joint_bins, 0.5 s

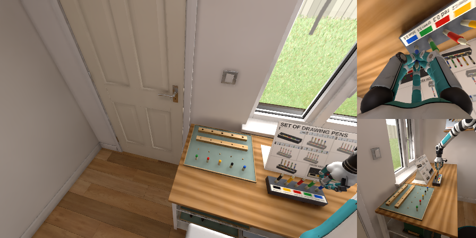R joints 39 42 87 0 51 -48, 531 -379 122, 0 0 -100, 99 15 0, 8, tips 0 -11 148, 12 -4 146, 8 10 148, -7 10 148, -11 -3 147. Torso joints 693. Base. Camera 22 208 845, 70 21 -68, 28 -96 0

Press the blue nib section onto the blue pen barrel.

128 132 129 128 124 128 0 128 134 124 120 131 123 122 121 122 133 122 122 136 130 123 128 128 128 128
